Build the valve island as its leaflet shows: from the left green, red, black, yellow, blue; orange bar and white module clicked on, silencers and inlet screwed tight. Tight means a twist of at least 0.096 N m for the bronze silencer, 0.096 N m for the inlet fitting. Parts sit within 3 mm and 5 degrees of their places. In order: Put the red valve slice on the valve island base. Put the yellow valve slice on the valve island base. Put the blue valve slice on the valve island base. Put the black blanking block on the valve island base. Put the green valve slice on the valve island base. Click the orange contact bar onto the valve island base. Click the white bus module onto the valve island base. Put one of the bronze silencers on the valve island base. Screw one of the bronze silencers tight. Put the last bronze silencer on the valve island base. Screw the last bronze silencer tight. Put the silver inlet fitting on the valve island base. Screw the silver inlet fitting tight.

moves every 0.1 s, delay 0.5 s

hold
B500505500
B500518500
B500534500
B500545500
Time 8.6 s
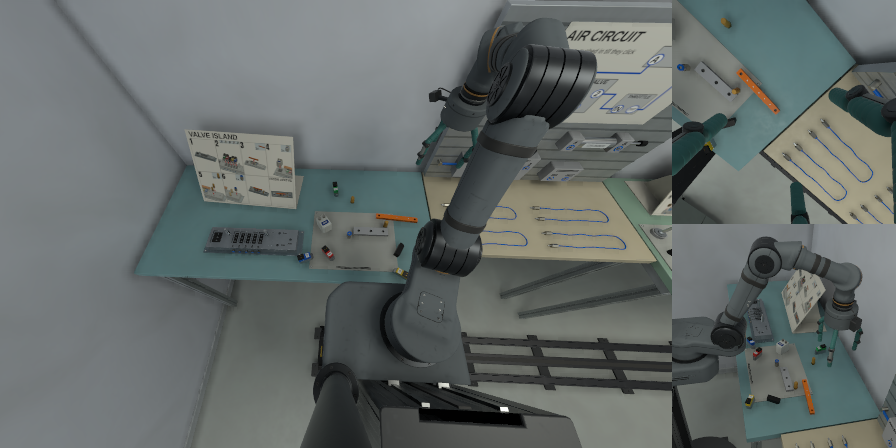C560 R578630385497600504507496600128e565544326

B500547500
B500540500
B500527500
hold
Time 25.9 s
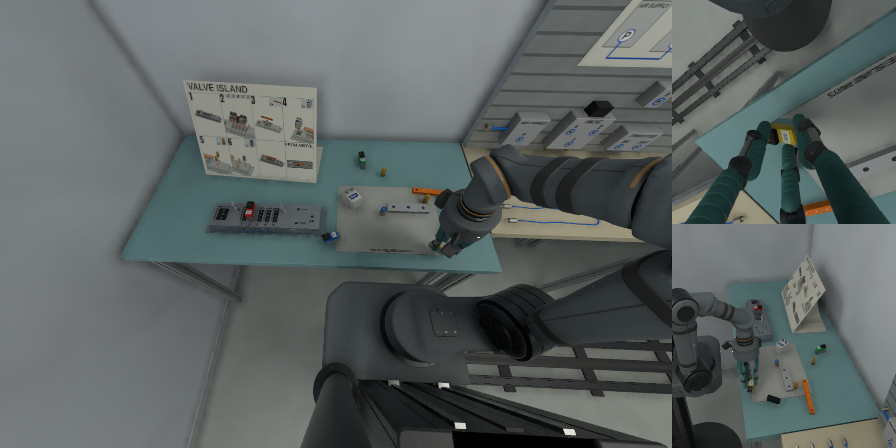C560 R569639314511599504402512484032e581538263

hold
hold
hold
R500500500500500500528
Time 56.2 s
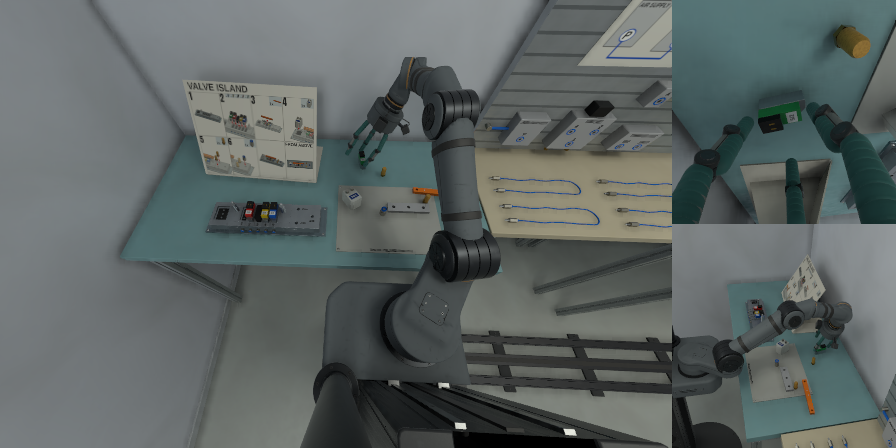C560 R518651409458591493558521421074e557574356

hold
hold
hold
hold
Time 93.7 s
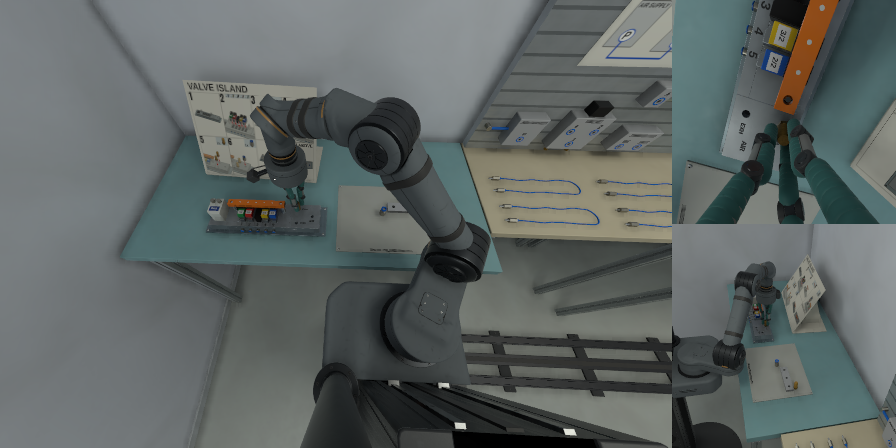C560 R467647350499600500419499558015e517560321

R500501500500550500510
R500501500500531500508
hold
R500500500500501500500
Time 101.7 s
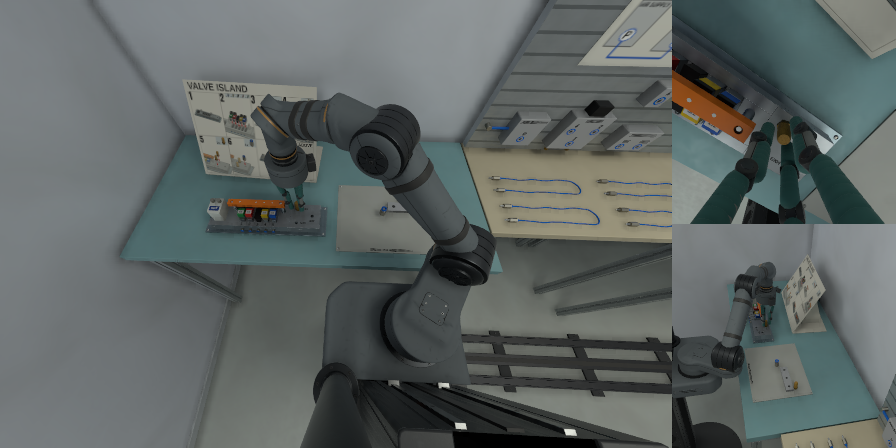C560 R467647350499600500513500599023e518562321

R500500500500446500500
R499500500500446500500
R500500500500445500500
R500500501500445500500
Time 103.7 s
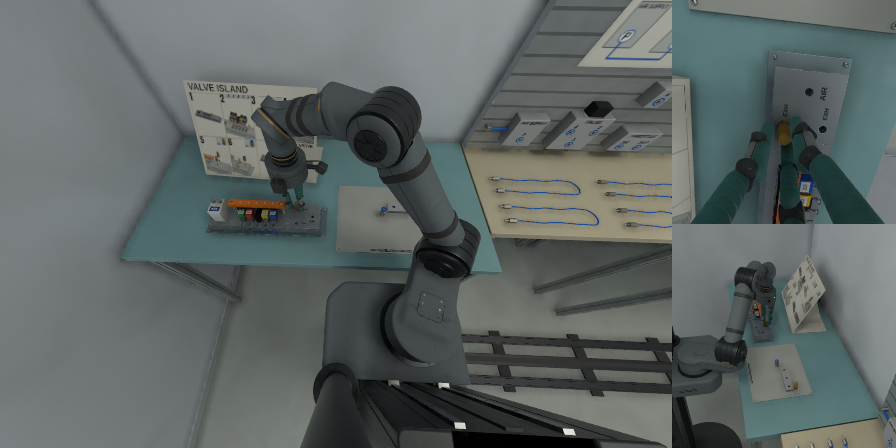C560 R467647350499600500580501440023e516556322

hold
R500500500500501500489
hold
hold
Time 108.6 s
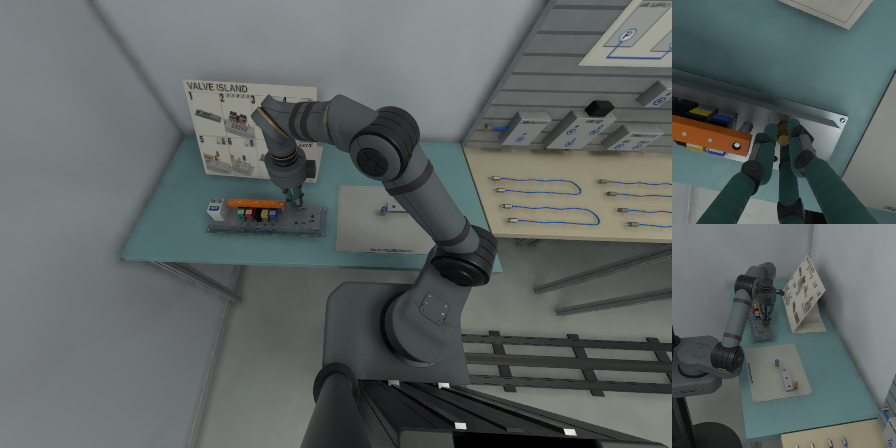C560 R467647350499600500555501584015e518563321

R500500499500467500500
R500500499500454500500
R500500500500450500500e498499501
R500500500500450500500
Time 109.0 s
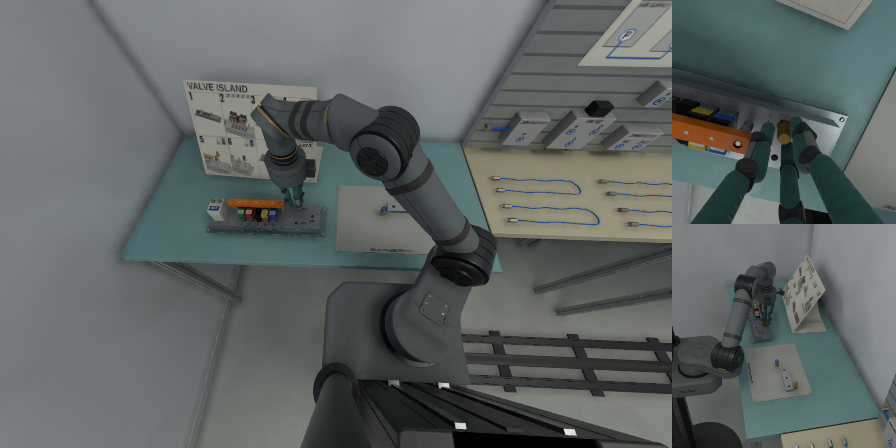C560 R467646350499600500555501584023e518563321

R501500500500450500500
R500500500500450500500
R500500500500450500500
R500500500500450500500
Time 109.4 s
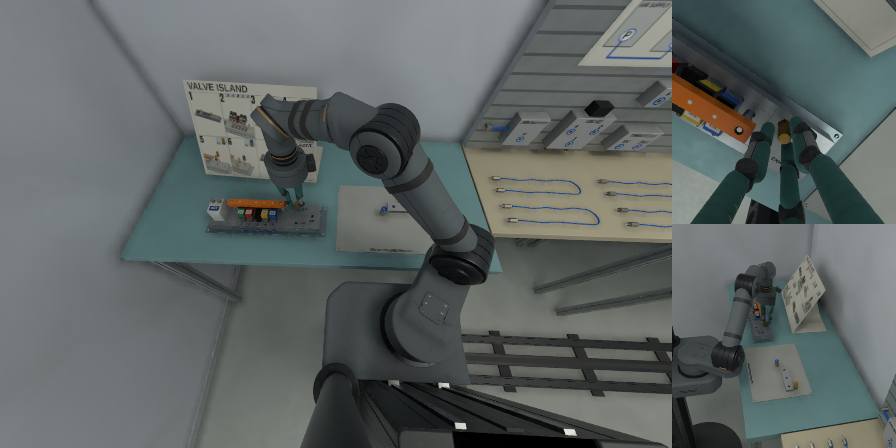C560 R467647350499600500516500599023e518562321

R500499500500450500500
R500500500500449500500
R500500500500450500500e500499500
R500500500500450500500
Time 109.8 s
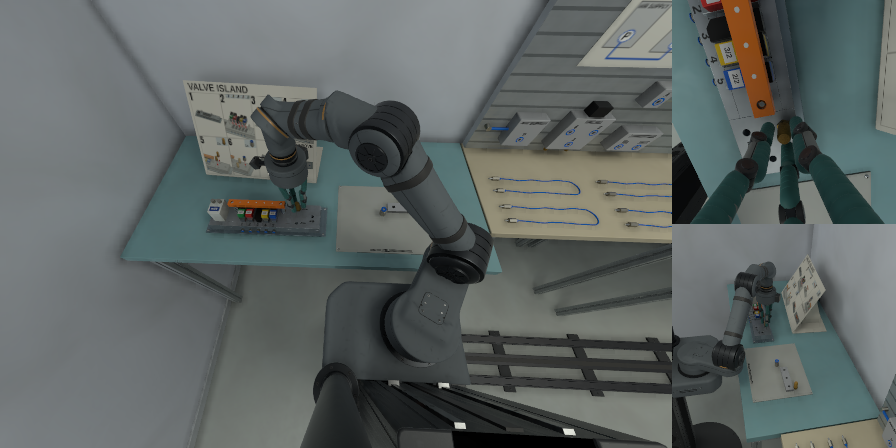C560 R467647350499600500442500582023e517561321

R500500500500450500500
R500500500500450500500
R500500500500449500500
R500500500500450500500
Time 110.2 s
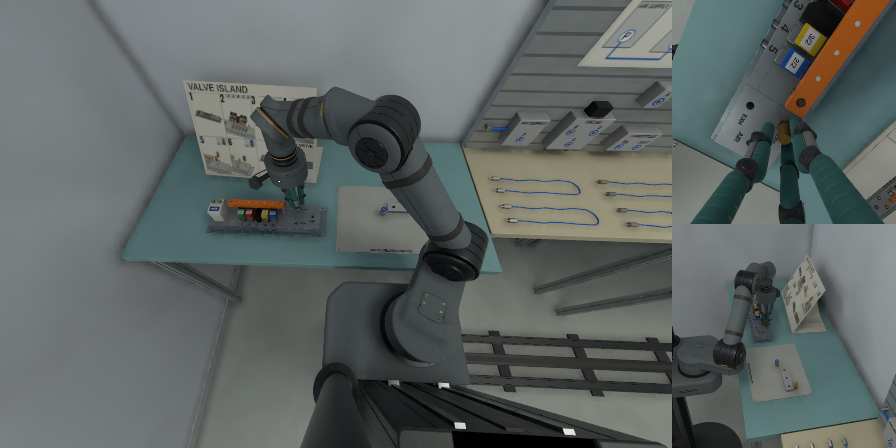C560 R467647350500600500402500518023e517559321

R500500500500450500500
R500500500500450500500e499501501
R500500500500449499500
R500500500500450499500
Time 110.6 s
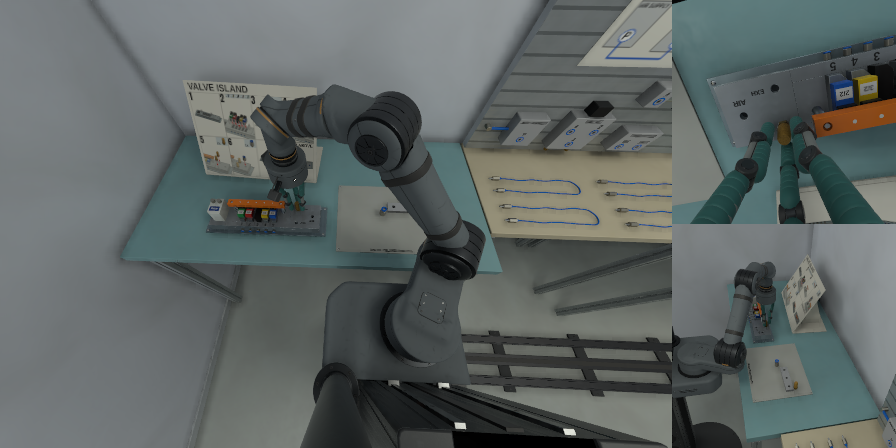C560 R467647350499600500417500444023e517557321

R500500500500450500500
R500500500500461500500
R501500500500482500500
R500500500
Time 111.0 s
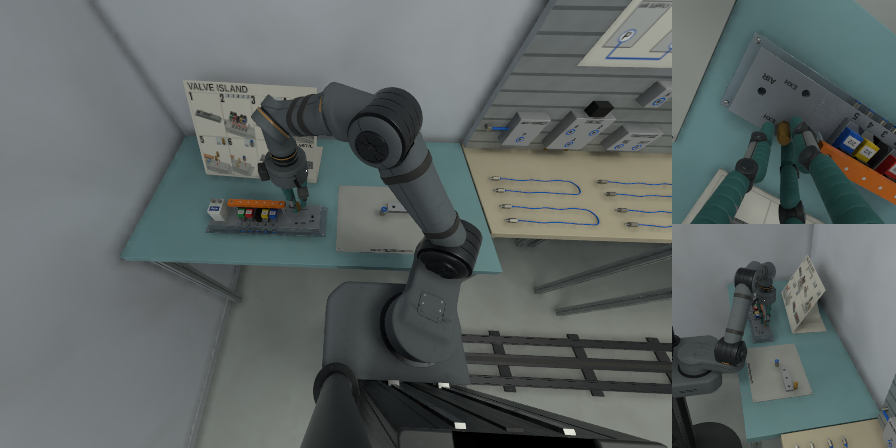C560 R467647350499600500480500402023e517557322

hold
R500500500500500500489
hold
hold
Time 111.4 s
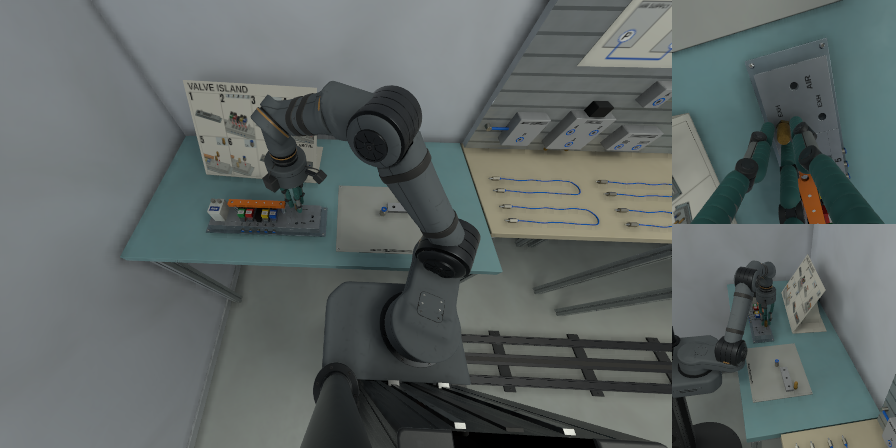C560 R467647350499600500548500412023e516556322

hold
hold
R500500500500500500495
R500500500500512500500
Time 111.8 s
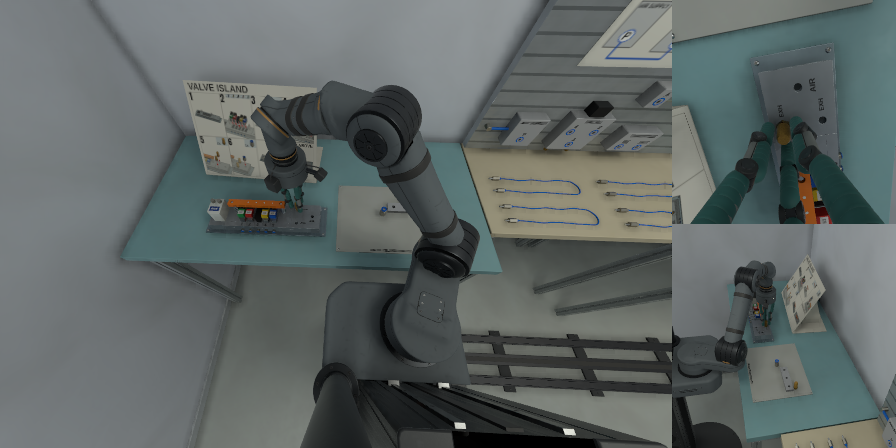C560 R467647350499600500552500414022e516556322

R500500500500533500500
R500500500500547500500
R500500500500552500500e501506500
R500500500500552500500
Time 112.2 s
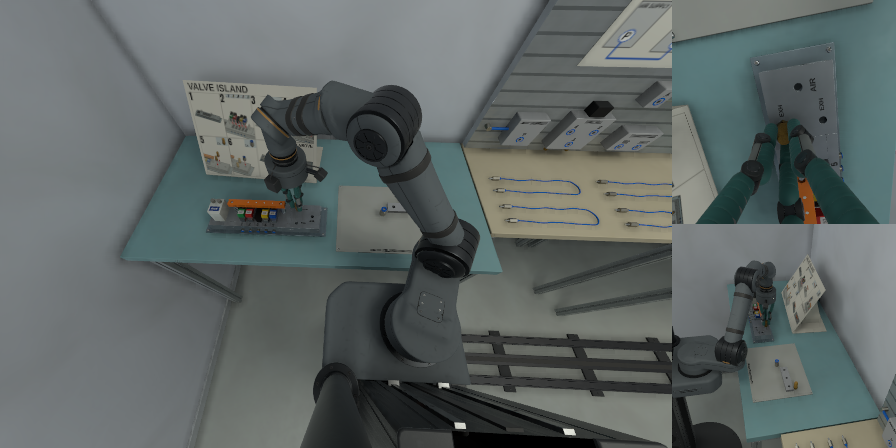C560 R467647350499600500552501414015e516556322

R500499500500552500500
R500499500500552500500
R500499500500552500500
R500499500500551500500
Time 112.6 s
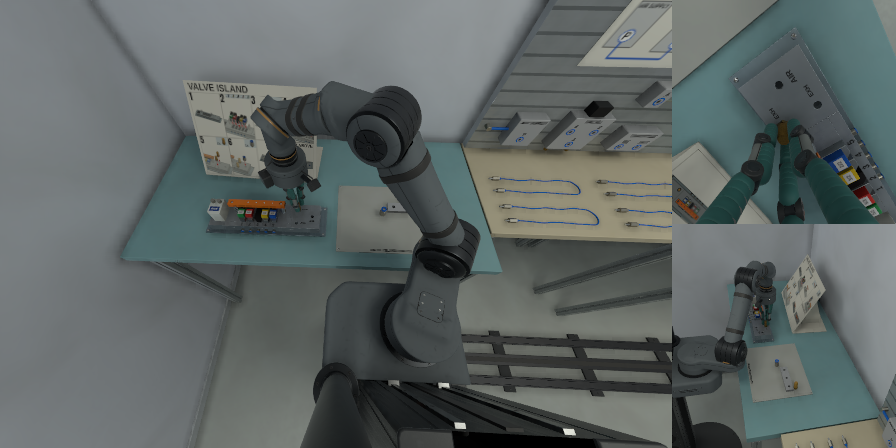C560 R467647350499600500501500400015e516556322

R500499500500551500500
R501499500500552500500
R501499500500552500500
R500499499500544500500e503504499
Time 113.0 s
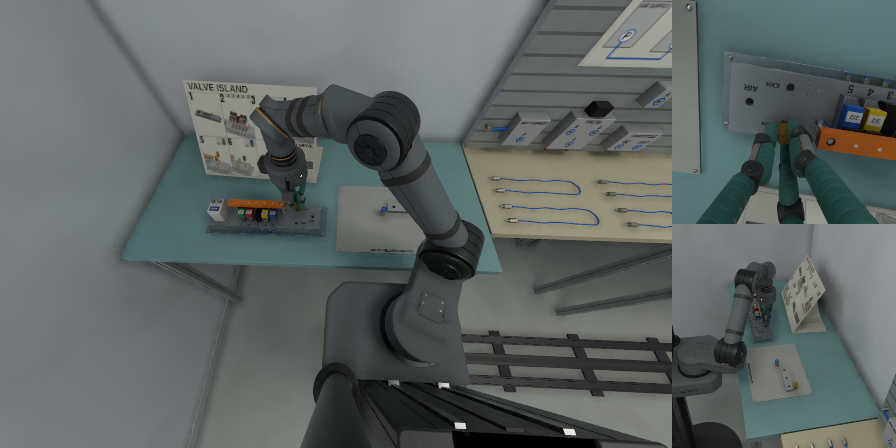C560 R467647350500600500429500430015e516558322

R500499499500532500500
R500499499500519500510
R500499500500508500508
hold
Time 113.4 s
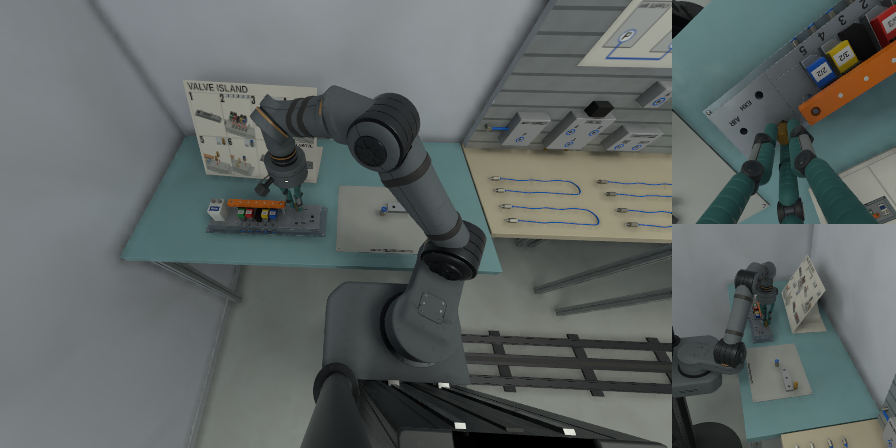C560 R467647350500600500400500501015e517558322

hold
R500503500
R500507499
R500508499
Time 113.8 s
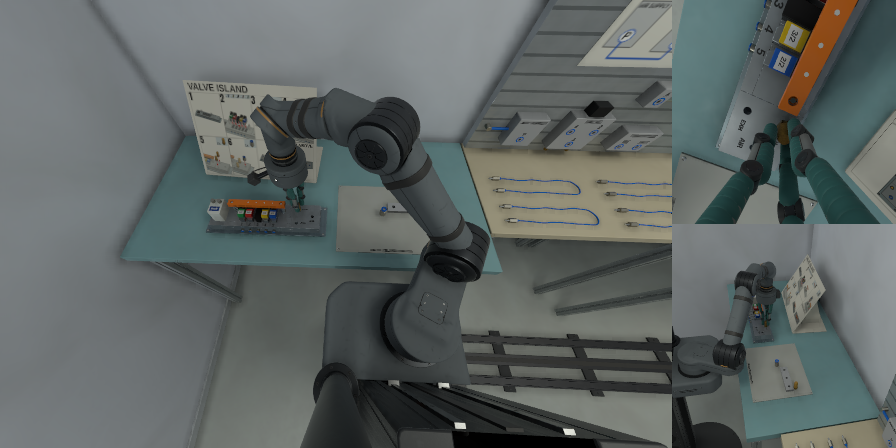C560 R467647350500600500409500542019e517560322

R500507500
R501505500
R501503500
R500501500
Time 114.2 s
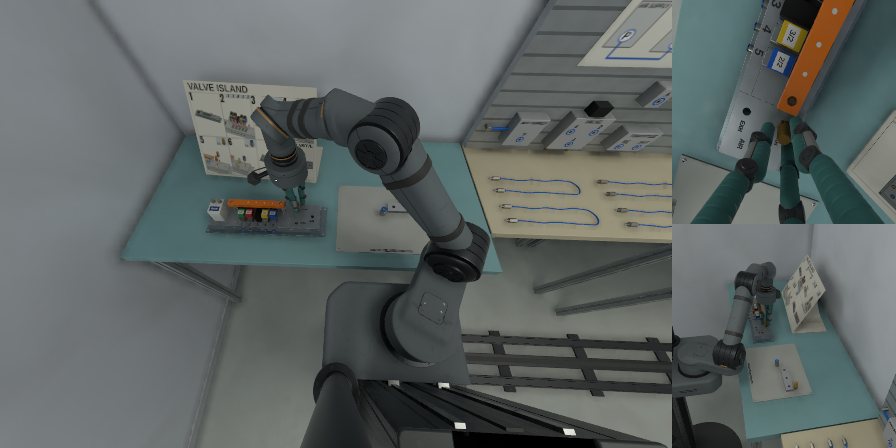C560 R467648350500600500410500543024e517560322

hold
R499500500500500500477
hold
hold
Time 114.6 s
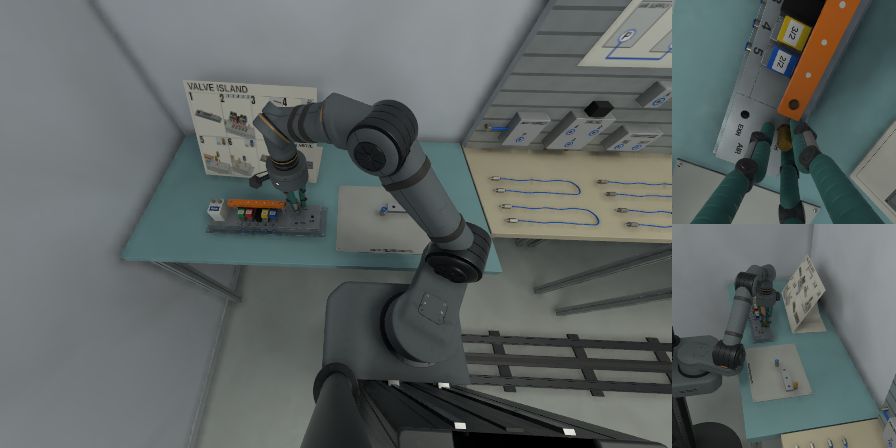C560 R467650350500600500409500543023e517561322

hold
hold
hold
hold
hold
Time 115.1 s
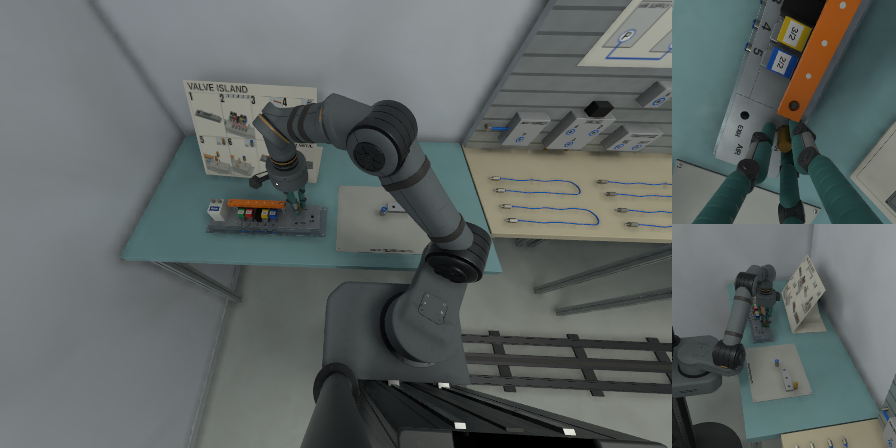C560 R467651350500600500409500542018e516561322

R500500500500507500500
R500500500500519500500
R500500500500525500500
R500500499500523500500
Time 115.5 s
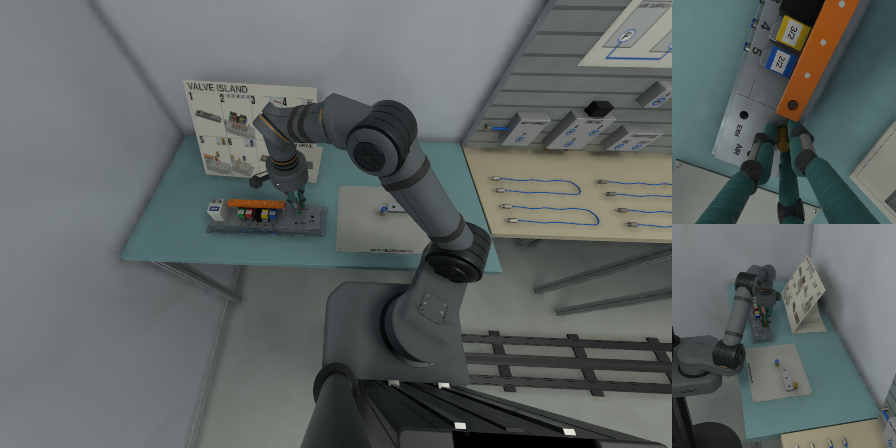C560 R467651350500600500410500543016e516561322

R500500499500519500500
R500499499500515500500
R500500500500511500500
hold
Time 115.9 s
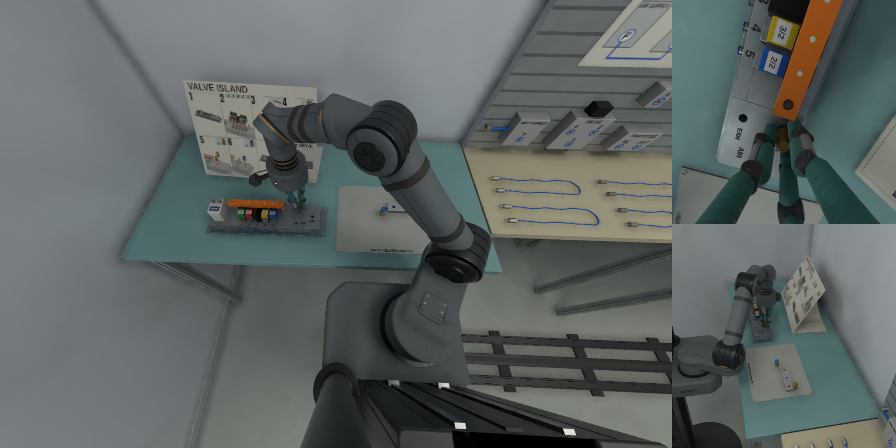C560 R467651350500600500416500554016e516561322

hold
hold
hold
hold
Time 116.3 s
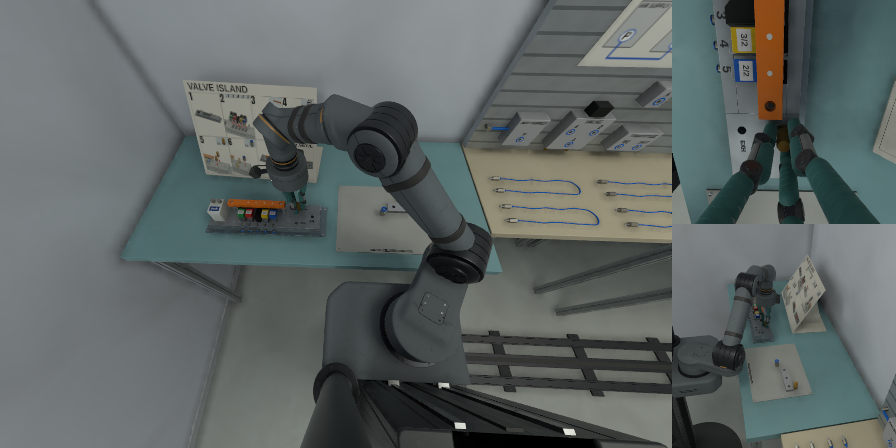C560 R467651350499600500435500576017e517562321

hold
hold
R500501500500502500510
R500501500500502500509
hold
R500500500
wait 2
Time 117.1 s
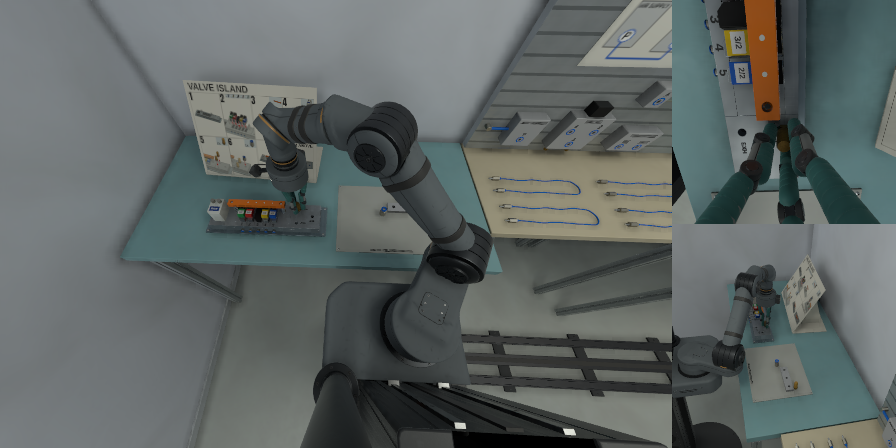C560 R467651350499600500437500578017e517562322

R500492500
R500480500
R504467500501498501500
R511456501503495502500
R526459503506489503500
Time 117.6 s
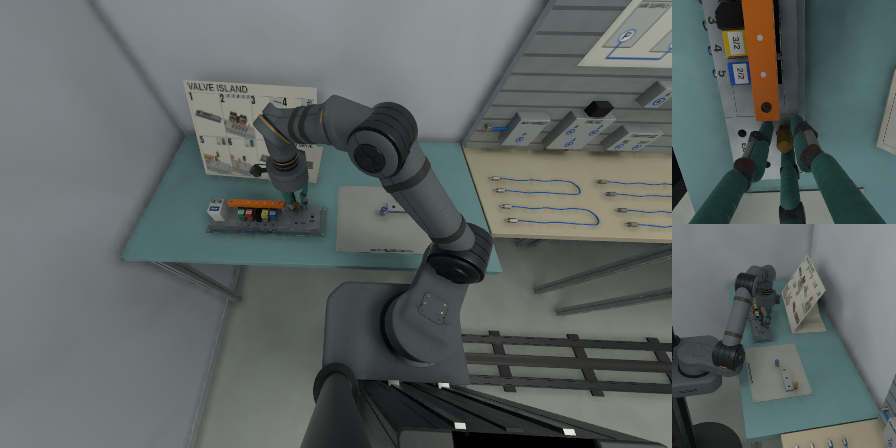C560 R467651350499600500438500579026e517562322

R545471506510480503500
R558483508512472502503
R561489508512467499500
R561494507511464494504
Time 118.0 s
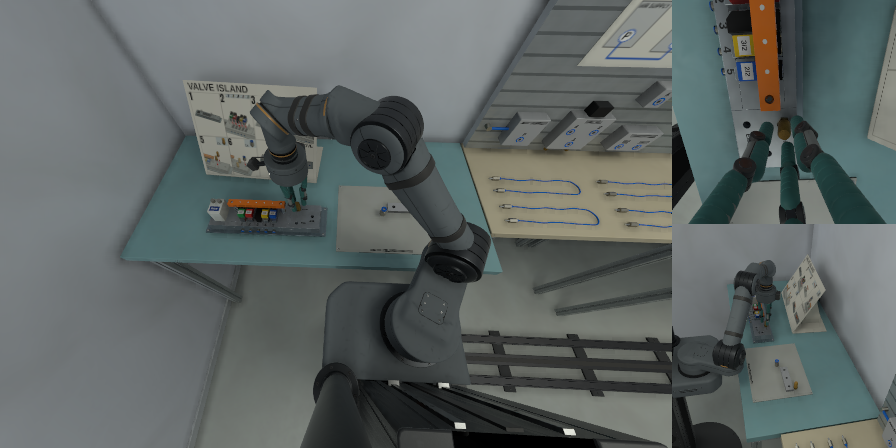C560 R467642350498600501437498578026e519558320

R561497507509463490500
R562499507506461488500
R563501507504459486500
R562503507502458484503
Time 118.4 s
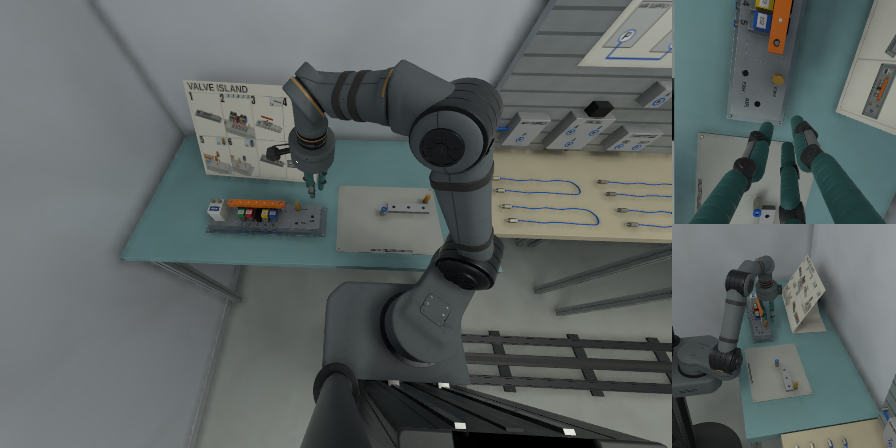C560 R485629353491599514418485556027e540547310

R562505506499459484500
R562508506496460486500
R562511506494461487500
R560514505492463490500
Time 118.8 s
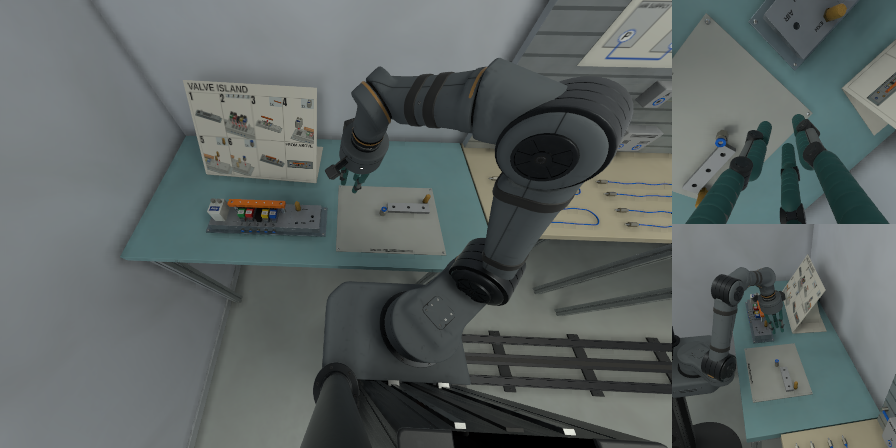C560 R512627356492597524400491500031e560541299

R557517505490467493500
R551519505490472496500
R542520504491479498500e513514523
R530519502493485499500e511513519
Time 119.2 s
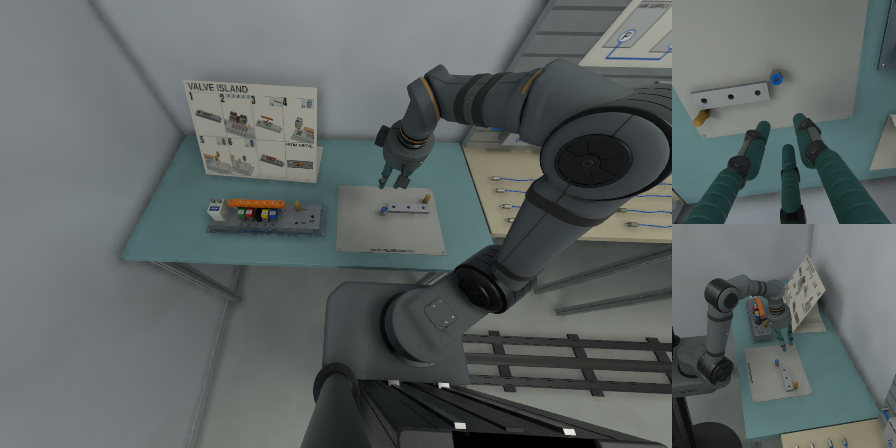C560 R540629359498598521420511440034e569539295

R519516500496490500500
R509511501499495500500
R503505501
hold
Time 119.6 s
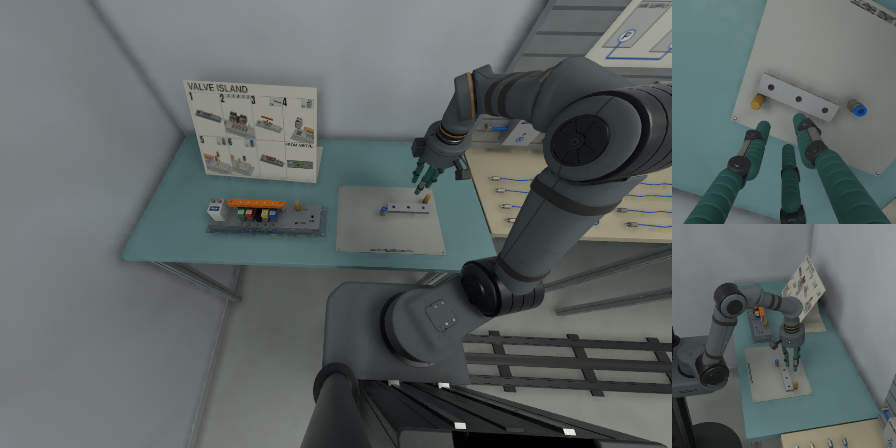C560 R565636362500600508461507408034e574542302

hold
hold
R499510500499499500500
R499519500
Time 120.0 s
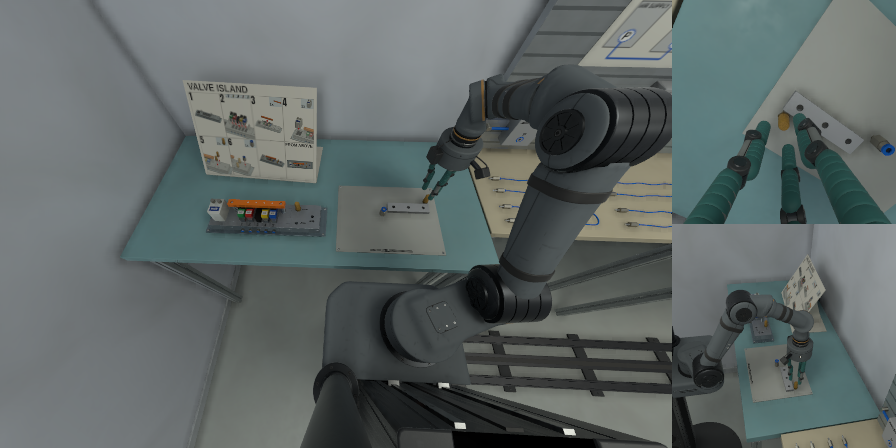C560 R575644362499600500477500403034e578546308

R499521501500499500500
R500516500
R500509499
hold
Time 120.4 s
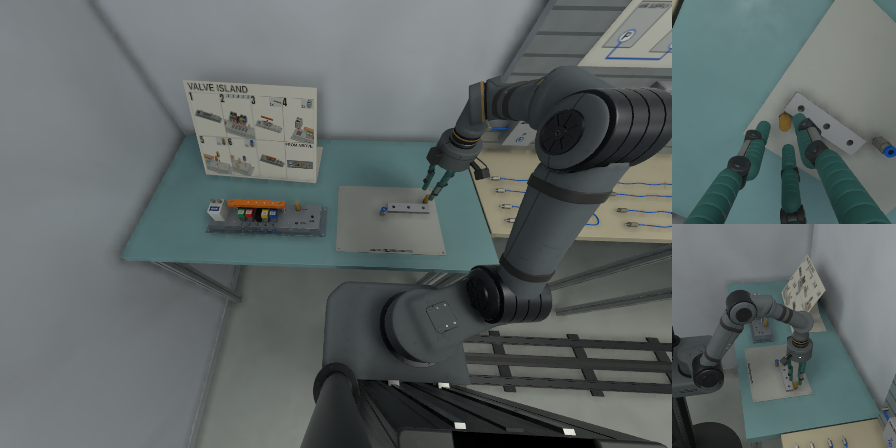C560 R575644362500600501477501403034e578546308

hold
R500499500500500500478
hold
hold
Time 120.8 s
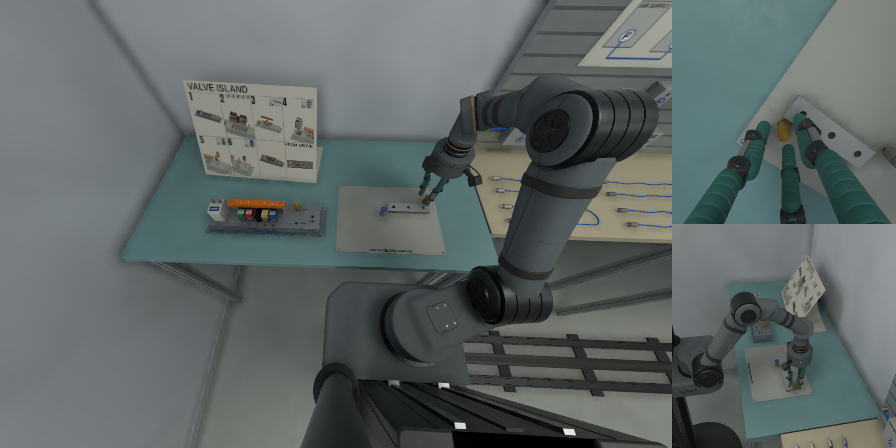C560 R575652362500600500478500402034e578549312

hold
hold
hold
hold
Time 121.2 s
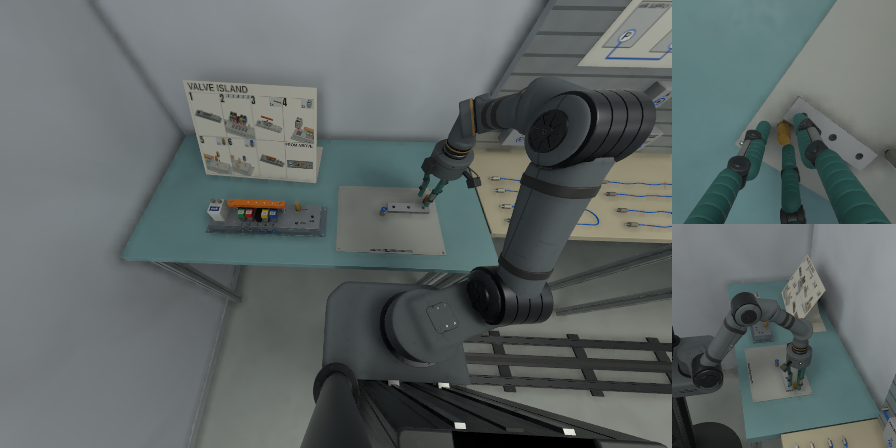C560 R574652362500600500478500402033e578549312

R500500500500500500495
hold
hold
hold
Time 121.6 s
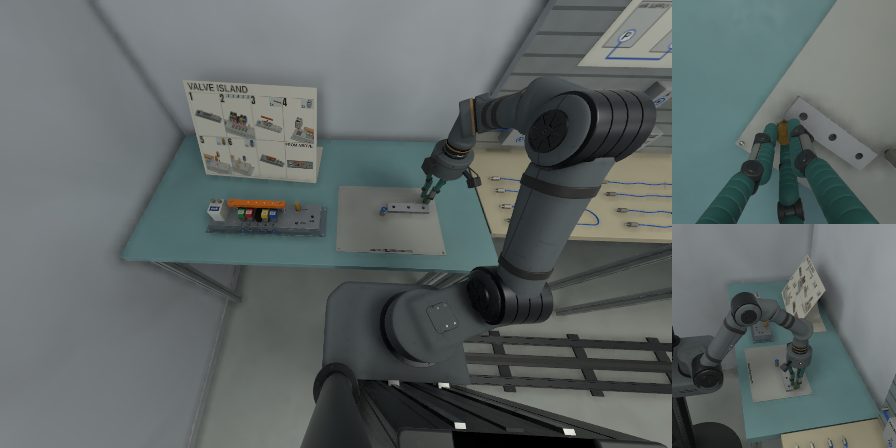C560 R574652363500600500478500402015e578549312

hold
R499488500501499500500
R495476499502497499500
R480471496504490498500
R462473493507482497500
R450478490508476497500
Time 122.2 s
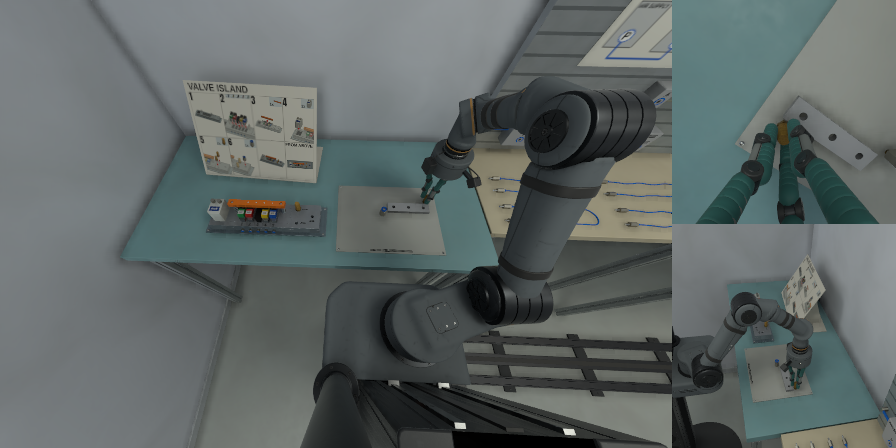C560 R574652363500600500478500402015e578549312

R445484488507471497500
R443489489505467498500
R443492489504465498500
R442494488503462497500
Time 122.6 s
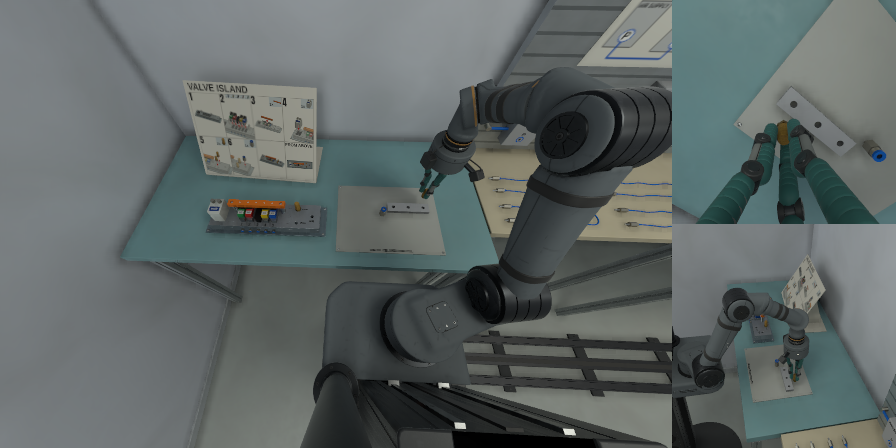C560 R568642361501600506489506401015e576545306

R441495487501461497500
R441497488500460497500
R441499488500460497500
R442500487500461497500
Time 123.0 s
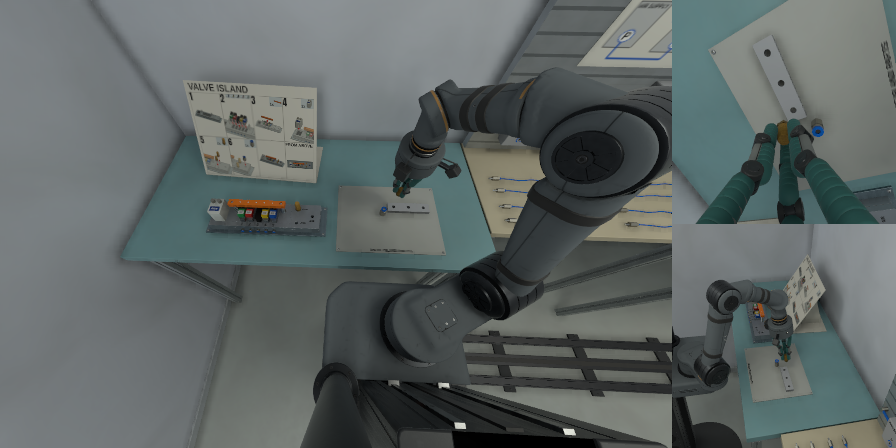C560 R544636356501598517535516408015e570540296

R442501486499462496500
R442503486498463496500
R442505487497465496500
R444507488495469496500e454515519
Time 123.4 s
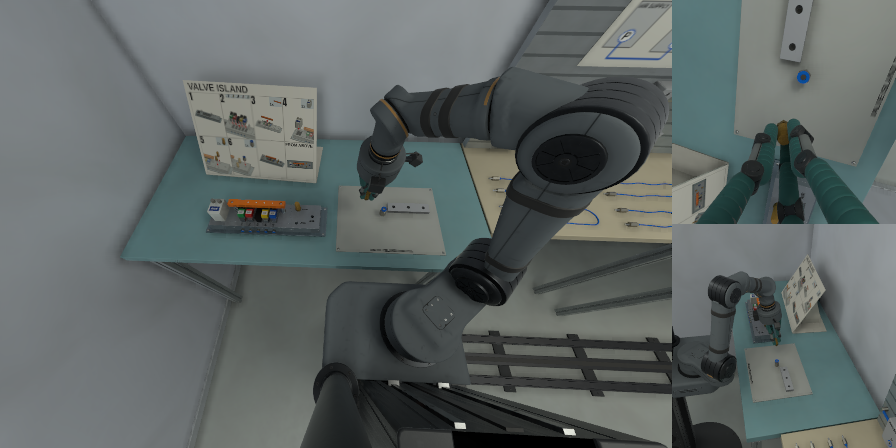C560 R518634350496598519582514445015e562540297

R448509488494473495500
R457511489494479496500
R465513492495485497500
R478514495497490498500
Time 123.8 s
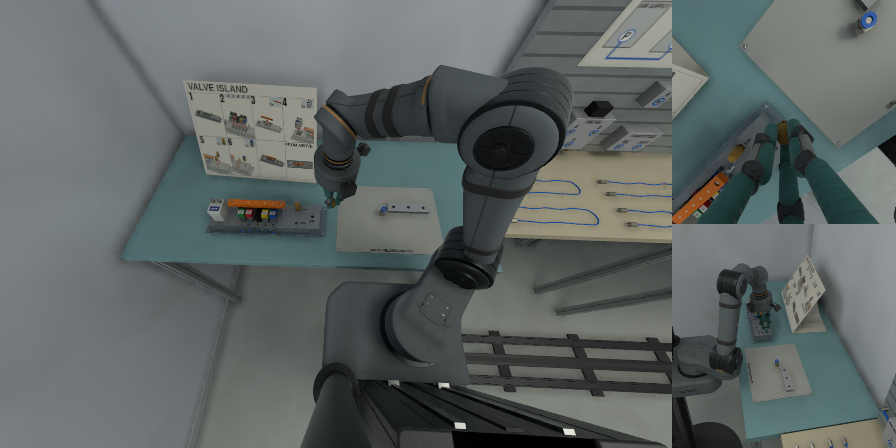C560 R492635343493599513600507499015e548542304

R490512498499495499500
R497507499
hold
hold
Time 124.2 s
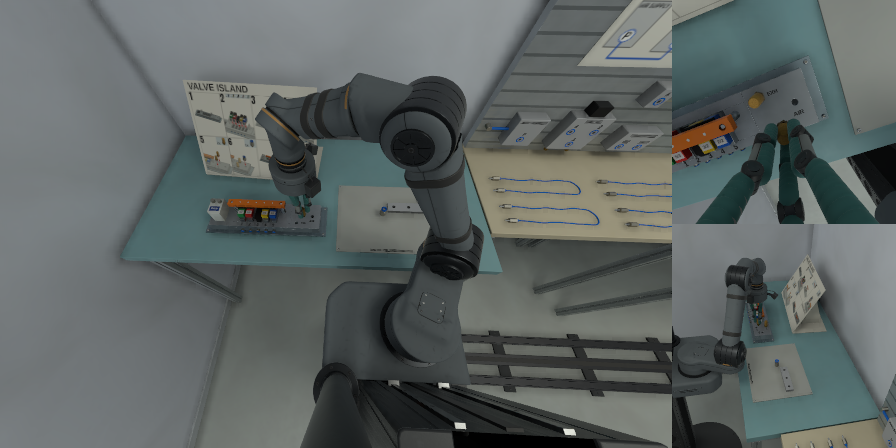C560 R471639338498600502593501536015e526548312

hold
R500503499
R500505499
R500506499
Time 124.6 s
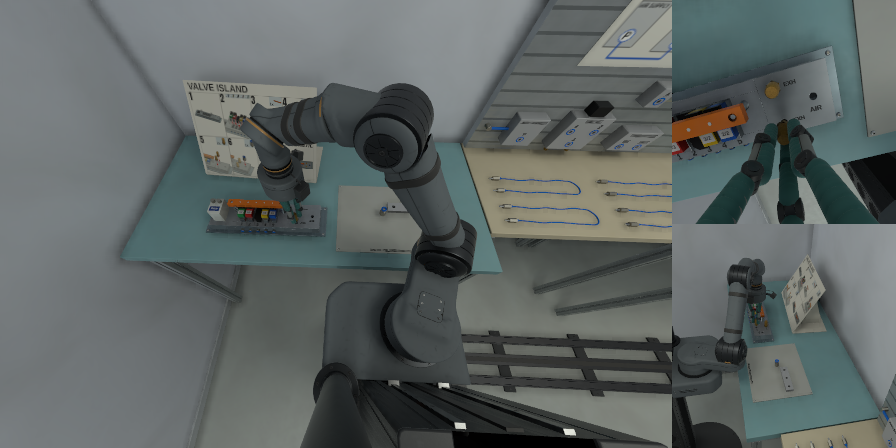C560 R466643337500600500591500542015e518552315

R500505500
R500505500
R500504500
R500502500
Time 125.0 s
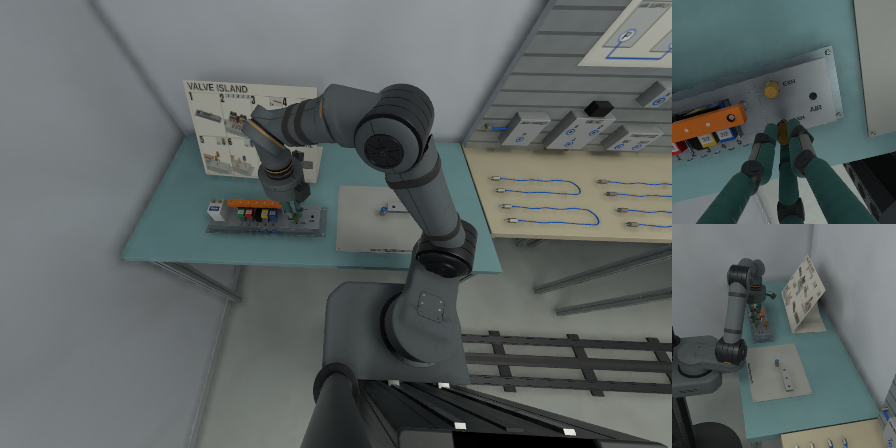C560 R466644337500600500591500542015e518552315

hold
hold
R500502500500507501500
R500502500500518501500
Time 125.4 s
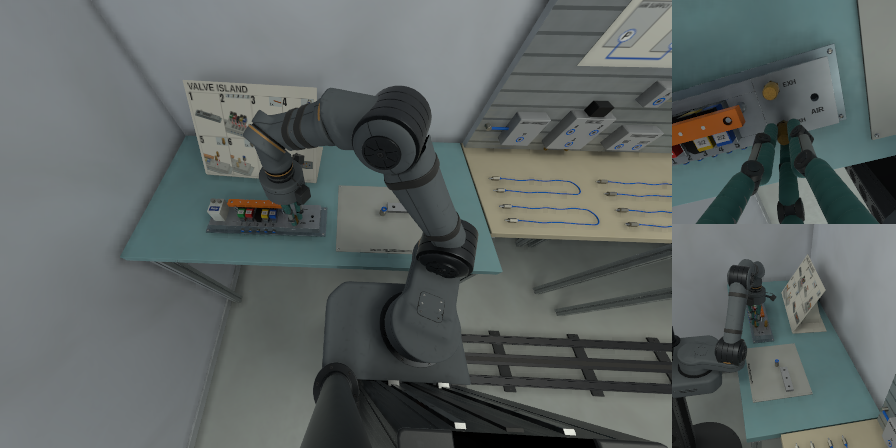C560 R466646337500600500591500542015e518552315

R500502500500534500500
R500502500499547500500
R500502500499553500500
R500502500499555500500
R500502500500555500500
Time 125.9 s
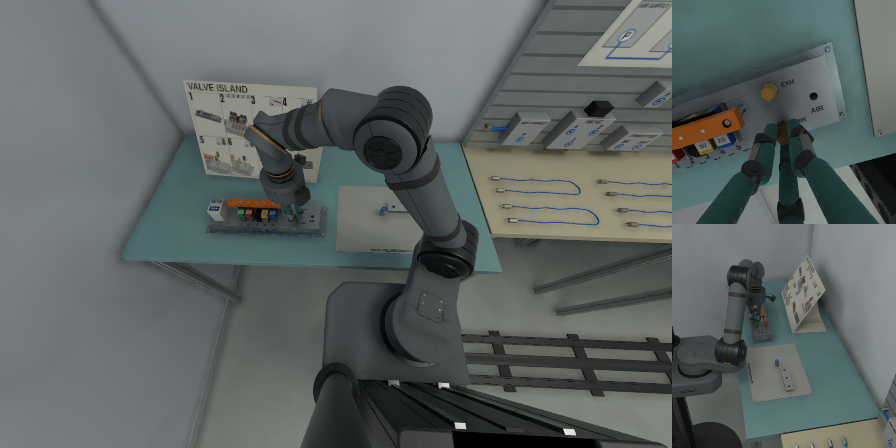C560 R466646337499600500594501535015e518552315

R500502500500555500500
R500501500499555500500e502507499
R500501500499555500500
R500501500500555501500
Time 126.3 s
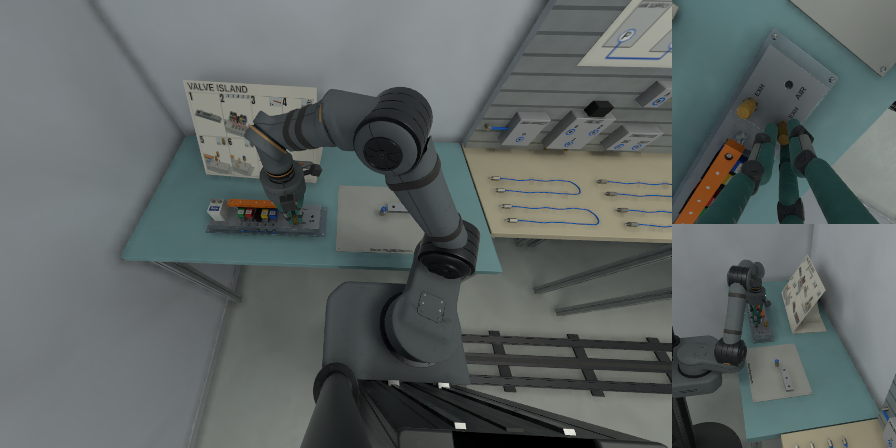C560 R466646337499600500594501465015e518553315

R500501500500555501500
R500501500499555500500
R500501500499555500500
R500501500500554500500e502507498
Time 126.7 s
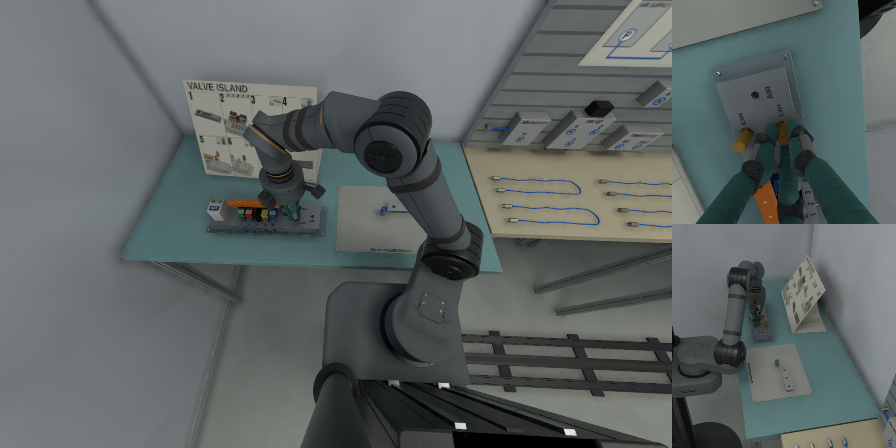C560 R466646337500600500537501407015e518554315

R500501500500554501500
R500501500500555501500
R500501500500555500500
R500501500500554500500
